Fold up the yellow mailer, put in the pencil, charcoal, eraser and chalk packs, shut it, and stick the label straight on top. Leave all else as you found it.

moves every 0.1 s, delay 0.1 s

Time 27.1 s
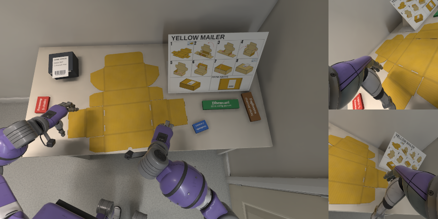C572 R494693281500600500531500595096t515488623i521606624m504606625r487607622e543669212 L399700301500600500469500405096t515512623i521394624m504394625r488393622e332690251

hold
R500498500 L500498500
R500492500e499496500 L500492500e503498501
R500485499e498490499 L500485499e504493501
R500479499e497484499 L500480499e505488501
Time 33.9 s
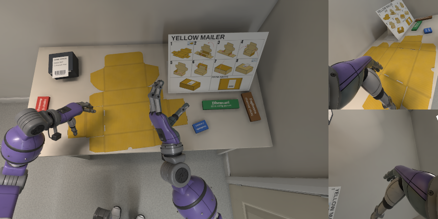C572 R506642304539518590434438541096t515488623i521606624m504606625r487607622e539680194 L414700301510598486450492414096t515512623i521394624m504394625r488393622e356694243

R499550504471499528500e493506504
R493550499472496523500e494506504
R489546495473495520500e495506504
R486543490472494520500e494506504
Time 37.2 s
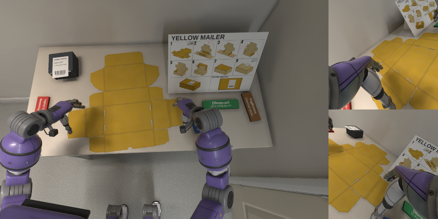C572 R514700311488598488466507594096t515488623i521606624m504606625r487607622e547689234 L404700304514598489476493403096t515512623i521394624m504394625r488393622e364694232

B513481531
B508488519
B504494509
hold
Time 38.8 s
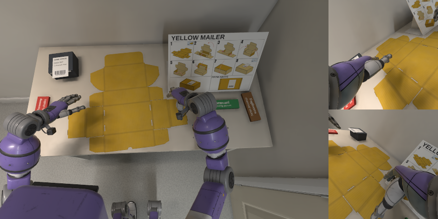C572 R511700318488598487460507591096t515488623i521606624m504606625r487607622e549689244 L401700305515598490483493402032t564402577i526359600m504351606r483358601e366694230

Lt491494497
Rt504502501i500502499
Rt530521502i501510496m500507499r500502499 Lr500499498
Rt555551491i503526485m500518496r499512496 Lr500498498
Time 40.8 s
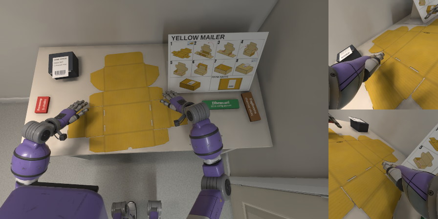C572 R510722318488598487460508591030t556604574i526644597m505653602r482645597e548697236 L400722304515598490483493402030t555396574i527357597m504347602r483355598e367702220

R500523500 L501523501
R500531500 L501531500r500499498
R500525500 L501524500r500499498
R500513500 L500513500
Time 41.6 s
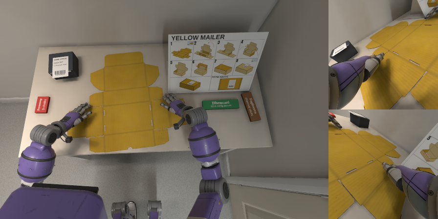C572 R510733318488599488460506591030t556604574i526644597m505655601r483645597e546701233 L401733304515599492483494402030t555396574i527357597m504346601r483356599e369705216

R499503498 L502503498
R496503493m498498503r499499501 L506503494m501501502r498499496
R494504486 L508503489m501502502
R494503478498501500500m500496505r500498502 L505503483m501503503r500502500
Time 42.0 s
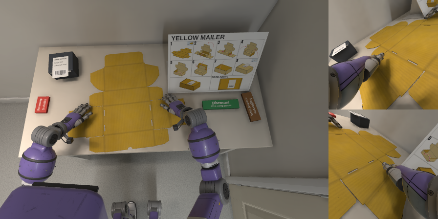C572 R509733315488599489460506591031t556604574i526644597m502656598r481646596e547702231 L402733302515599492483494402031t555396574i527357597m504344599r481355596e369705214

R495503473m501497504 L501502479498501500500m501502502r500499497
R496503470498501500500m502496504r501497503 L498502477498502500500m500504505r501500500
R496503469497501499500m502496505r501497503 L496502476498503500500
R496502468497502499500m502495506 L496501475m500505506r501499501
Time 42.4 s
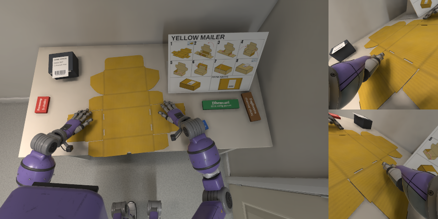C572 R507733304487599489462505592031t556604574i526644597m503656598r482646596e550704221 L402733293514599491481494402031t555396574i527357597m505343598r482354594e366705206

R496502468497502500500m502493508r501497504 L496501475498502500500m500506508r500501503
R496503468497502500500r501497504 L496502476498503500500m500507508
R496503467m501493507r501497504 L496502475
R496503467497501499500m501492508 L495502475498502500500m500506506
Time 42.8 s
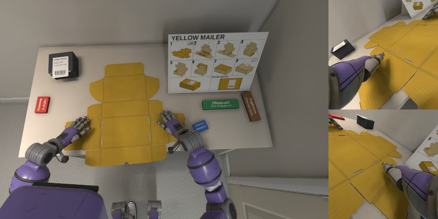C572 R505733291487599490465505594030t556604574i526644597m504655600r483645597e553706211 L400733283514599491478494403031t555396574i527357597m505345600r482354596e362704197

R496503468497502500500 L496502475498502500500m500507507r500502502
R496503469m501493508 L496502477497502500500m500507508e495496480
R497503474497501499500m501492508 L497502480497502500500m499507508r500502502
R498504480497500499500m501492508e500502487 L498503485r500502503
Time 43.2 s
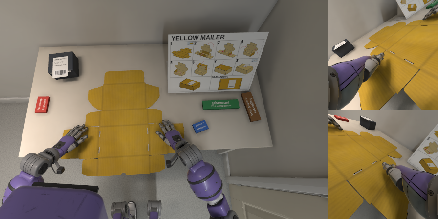C572 R504733280486599490468505595030t556604574i526644597m504654601r483645598e556706201 L398733275514599491476494403030t555396574i527357597m505345600r482355597e360702188

R498504485m501493508r500498503 L498503488m499508508
R498504487m501492509r499498503 L498503490
R498503489m501492509r499498502 L499503491m499508509
Rr500494506 L499503494
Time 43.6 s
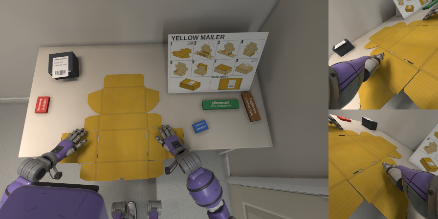C572 R503733275486599491468504595030t556604574i526644597m504654601r482645598e555706196 L398733271514599491475495403030t555396574i527357597m504346601r482355597e359701184

Rr500497502 Lm500508509
R500504497
Rr500499500 Lm500508508
R502504503497497500500r500499500 L500493497
R505504516500491501500r500499499 L500473497
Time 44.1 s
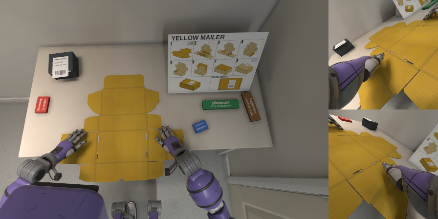C572 R503733275486599491467504594029t556604574i526644597m504653603r482643600e556706197 L397733271514599491475494403030t555396574i527357597m504346602r482355598e358701184

R508505527503487502500r500500498 L502458498499501500500r500500499
R510506533504485503500r500501497 L504457498500504499500m500497497r500499498
R510504535504484503500m498497503r500503497 L506470495501508498500m500494494
R510503535505484503500 L509488491503513497500m500494494r500499499
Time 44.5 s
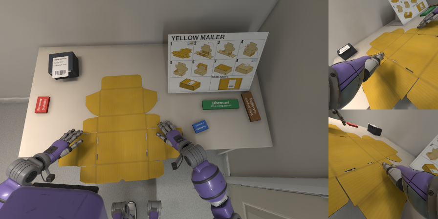C572 R506734287484599496450496587027t556604574i526644597m507648608r482643599e559703205 L398717269514598490471494404027t555396574i527357597m504351607r482356598e353696189

R510502535506485503500m497498501r500501500 L511502489504516496500
R511502534507486503500m497500500 L512509488506516496500
R510501534507485503500m498505495 L512511487507516497500e508505479
R510501533507485503500m500507494 L513512486507515497500
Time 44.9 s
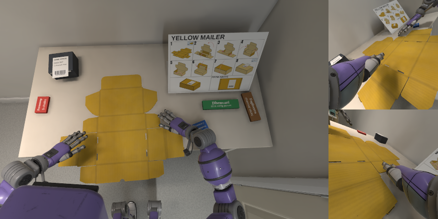C572 R510735302480598501432485572026t556604574i526644597m504647609r482645598e557700217 L403718264517598494450503413029t555396574i527357597m504347602r482355597e354696182

R510502533507486503500m501505494 L513512486508515497500
R510502533507486503500 L513512486508515497500
R509505532507486503500m500500499 L514512486508516498500
R508511527506488502500m500499500r500500499 L513513486508515499500
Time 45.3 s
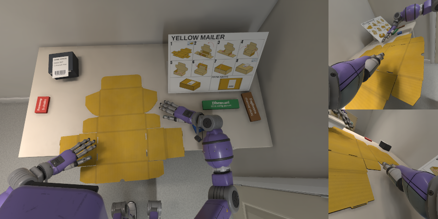C572 R514735316474596506419475554028t556604574i526644597m505651605r482645598e551697232 L409722259521598501433515428029t555396574i527357597m504347602r482355597e357697175

R506513520505491502500m500499500 L514513486509515499500
R503507509m500504495 L514512486509515499500
L514512485508516499500
L513512485507516499500
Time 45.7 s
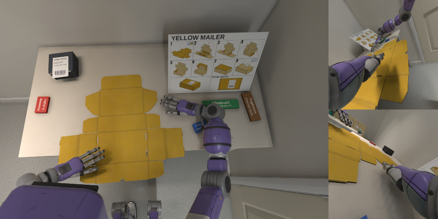C572 R516739323471595508415470543027t556604574i526644597m504649608r482644597e547695239 L415728253523597509418524448029t555396574i527357597m504347602r482355597e359697169

L513513486507516498500e504502495
Rm500499500 L513513487507516498500
L514512486507517498500
Rm500503496 L513512487507516498500
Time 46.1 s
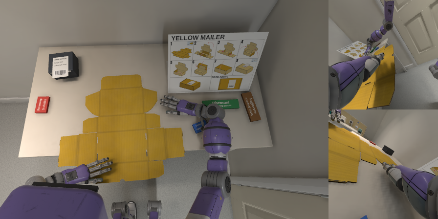C572 R516739323471595508415470543027t556604574i526644597m504649608r482645597e547695239 L421733247528595514409531472029t555396574i527357597m504347602r482355597e360697168

L510514490506513499500
Rm500506493 L505517494
L501518498
L500517499
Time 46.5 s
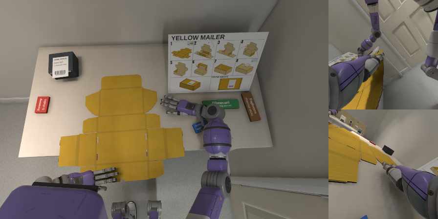C572 R516739323471595508415471544028t556604574i526644597m504650606r482645597e547695239 L425739243532594515407534488029t555396574i527357597m504347602r482355597e361699168

Rm500499500 L500515500
L500515500500500500500
Rm500503495 L499515501
L500515501
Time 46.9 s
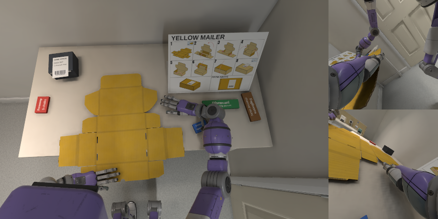C572 R516739323471595508415471544026t556604574i526644597m504647609r482645597e547695239 L425746243532593515407534488030t555396574i527357597m504346601r482355597e363700168

L500512501
L500507501
hold
Lr500501502
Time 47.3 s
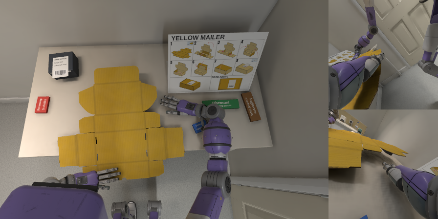C572 R516739323471595508415471544028t556604574i526644597m504650606r482645597e547695239 L425750244532593515407534488030t555396574i527357597m504347602r482354596e364701168

Rm500499500
R495501502m500503496 Lr500502503
R484501504 Lr500501502
R475501506 Lr500500501
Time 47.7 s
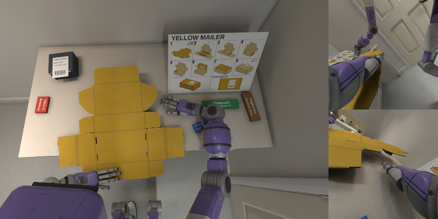C572 R515739323471595508415471544027t556604574i526644597m504649608r482645597e546696239 L425750244532593516407534488030t555396574i527357597m504347602r482354597e364701168

R473501507 Lr500502502
R473501508 Lr500502502
R473501508 Lr500501501
R477501506 L499492503r500502502
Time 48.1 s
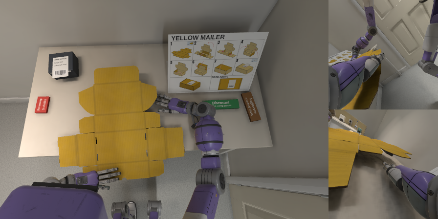C572 R503739326471595508415471544028t556604574i526644597m504650606r482645597e540697243 L425750244532593515407534488030t555396574i527357597m504347602r482354596e364701168

R489501502 L499474511
L500464518499498500500r500503503
L502470521498495500500r500501501e497503516
L503482520498490499500r500499499
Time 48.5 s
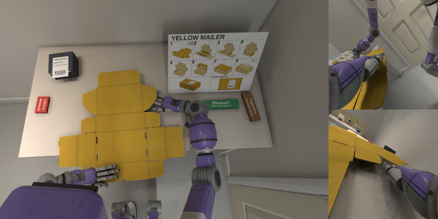C572 R499740327471595508415471544028t556604574i526643597m504650606r482645597e539697243 L424739249532594515407534486030t555396574i527357597m504347602r483357599e361701174

L505490518497486499500
L506494515496484499500
Ri501500500 L507497515496483499500
L507498514496483500500
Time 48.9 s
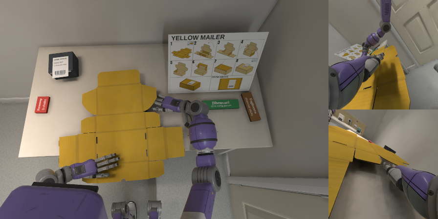C572 R499740327471595508415471544028t556604574i526643597m504650606r482645597e539697243 L427735256529594516412533465030t555396574i527357597m504347602r483355598e365704174

L507498514496482500500
L506497513496482500500
L506497513496483500500
L506499513496484499500
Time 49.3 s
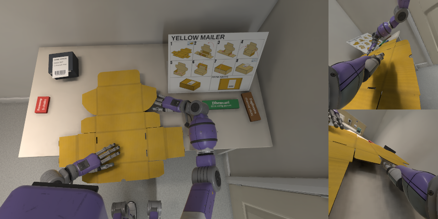C572 R499740327471595508415471544028t556604574i527643597m504650606r482645597e539697243 L429734262525595517425530442030t555396574i527357597m504347602r483355598e373710174

L506502511497486499500
L504508508498489500500
Ri499500500 L502517504
L500523501e508502494
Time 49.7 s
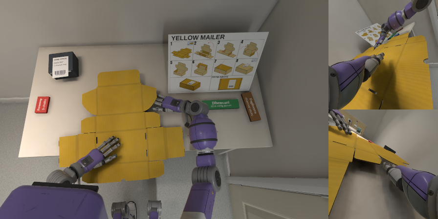C572 R499740327471595508415471544028t556604574i527643597m504650606r482645597e539697243 L431737267522596517437528427030t555396574i527357597m504347602r483355598e381713174

L500524499
R497500504502500503500 L500522499
R489501512507500508500 Lr500503503
R483499516511500512500 L500510498m500504505r500504505
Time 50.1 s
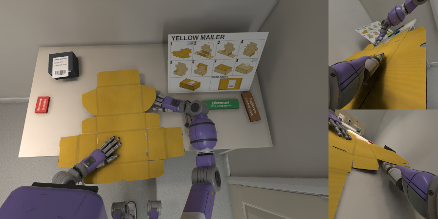C572 R498740328469594511416467543027t556604574i526643598m504650606r482645597e537698244 L431744267524595521438531428034t555396574i527353593m504342596r482351592e382713171

R479492513513500513500i500501498
R479480507513499511500 Li500504505m501506507
R480467500512496508500i501502498 Li500505506r501506507
R484458492509492503500i501501499 Li501506507m502507509r501507508
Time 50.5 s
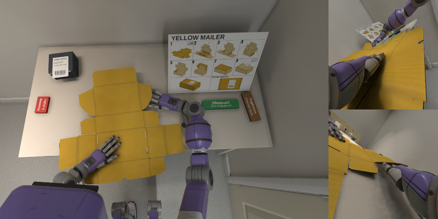C572 R489734334453584526423446534028t556603575i525642598m504650606r482645597e532701243 L431744267524595522439532428034t555396574i526353592m502342595r481351592e382713171

R487452483506488498500i502502498 Li501506507m503507509r502507508
R491455475501485495500t499501499i503503497 Li501507508m504508509
R494460467496485495500 Lm505509511r503506508
R497467460492487496500i505505495 Li501507508m506510511r503507508
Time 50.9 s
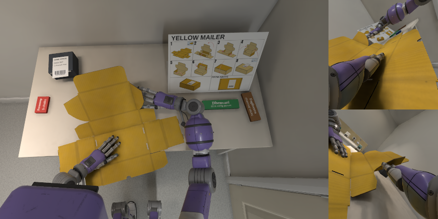C572 R485715326451584523417447516028t557603575i522641599m504650606r482645597e538698242 L431743268525594523440533427032t555396574i526355594m501343597r481353594e383713170

R501475454488490496500i506503496 Li502507508r503507509
R503485452486493497500t498501499i507504494 Li501508508m506511512r503509510
R502494452483496498500i507502497 Lr502509510
R501501453481498498500t497501500i508504495 Li500507507m505511511
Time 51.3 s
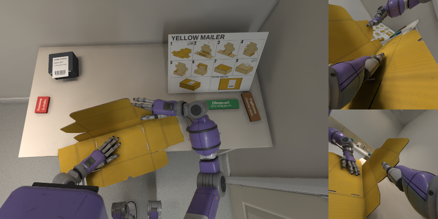C572 R486706306453588503413453515028t556604574i524643598m504650606r482645597e546699236 L431743267525594523440534428030t555396574i528357597m504345600r483354596e382713170

R501506453481499497500i507504495 Lm504511511
R500512452482499496500t497501500i507503495 Lr500508509
R499519452483499496500i507501497 Li498506507
R499525455485499495500t497501500i506501498 Lr499508508
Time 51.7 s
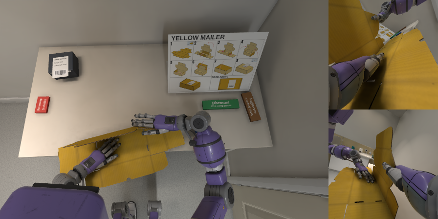C572 R487709285454587480412460528030t555604574i527648592m504650606r482645597e552701224 L431742267526593524439535429029t555396574i529358598m505347601r484355598e382713169

R498528464489499495500t499501500i505497502 Lr499509509
R497530472491499494500t500501500i503495505 Li498504504
R496532479492499493500t497501500i501493508m500503496 L501513499r500507507
R495535483492498492500i500492509m500502496 Lm503509509
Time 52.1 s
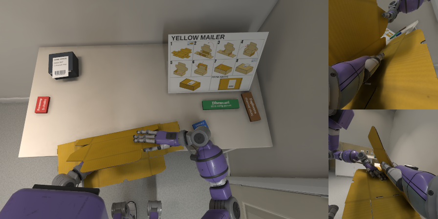C572 R488718271454583469413464534034t562601574i532648589m505652604r482645597e555703213 L431742267526593525440536428028t555396574i526359600m504348603r482357599e382713169

R495537484491498491500t493503500i500494508 Li501502502m504508509r501506506
R495534486491498490500t493504499i499494509m499497503 Lr502506506
R494527491t492504499i494491512m498496503 Lm505508508r502506506
Ri496490513m497496504r500500501 Li502502502m505508508r503505505
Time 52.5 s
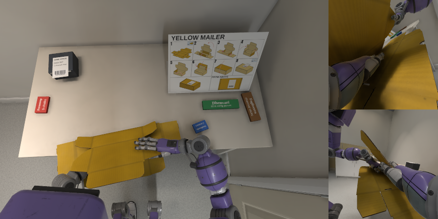C572 R489725266452582470414463536039t564599576i535649587m507658597r482645597e556705206 L431743267526594525440535428029t555396574i525358598m503347602r481356598e382713169

R493519497489496488500t487507498i495490513m496495504r500499502 Lm505507508
Rt489506498i494489514 Li502501502m505508508
Rt488507497i493489515r500499502 Li503502502m505509509r503506506
Rt484508497i492488516m498494505 Lm505511511r504507507
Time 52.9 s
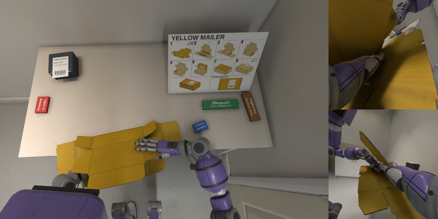C572 R489726266452582470414463536039t565598577i534649587m504656598r482646596e556705206 L431743267525594524440535428030t555396574i526356597m504346601r481355597e382713169

Rt483509497i491487517m499495505 Li501506506m505510510
Rt482509498i488486518 Li502502501m505509509
Rt483508498i489485518m499496505r501497503 Li502501500r504506506
Rt483508498i489484519m500496506 Lr505506506
